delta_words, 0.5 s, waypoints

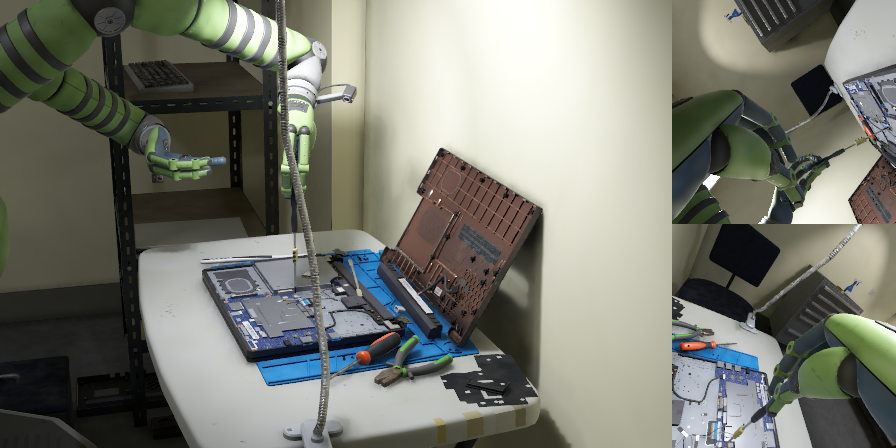R -63 404 1381, -8 96 -28, -6 -29 -96, 1, tips 16 33 147, 24 50 142, 5 49 141. L -216 397 1536, 92 0 -40, 40 -1 92, 27, tips 15 -20 147, 23 -62 144, 6 -62 143. Camera 597, 0 31 95, 100 0 0

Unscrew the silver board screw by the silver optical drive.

R down 10 tipaway 0 close 1t500515499i497489495m500492496 L right 0 close 1t500500500i500500500m500500500
